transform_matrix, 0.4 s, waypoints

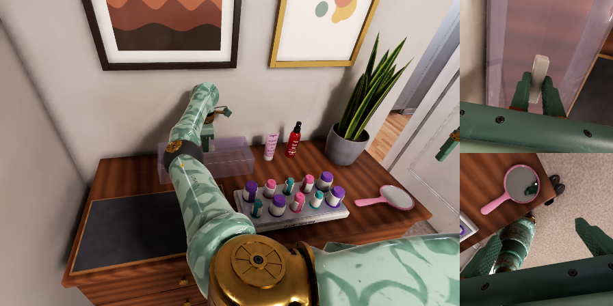R 495 -355 250, 0 0 -100, 0 -100 0, 110. L 607 405 98, 0 0 -100, -95 -31 0, 18. Base. Camera -56 275 638, 77 4 -64, 10 -99 6
right matrix: 1.000 0.000 -0.001 0.495 0.000 -1.000 0.000 -0.355 -0.001 0.000 -1.000 0.250; gripper: 0.110
left matrix: 0.310 -0.951 0.002 0.607 -0.951 -0.310 -0.001 0.405 0.002 -0.002 -1.000 0.098; gripper: 0.018
base: 0.000 0.000 0.000

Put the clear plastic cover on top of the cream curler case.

right matrix: 1.000 0.000 0.000 0.495 0.000 -1.000 0.000 -0.355 0.000 0.000 -1.000 0.250
left matrix: 0.310 -0.951 0.003 0.587 -0.951 -0.310 -0.001 0.398 0.002 -0.002 -1.000 0.144; gripper: 0.000
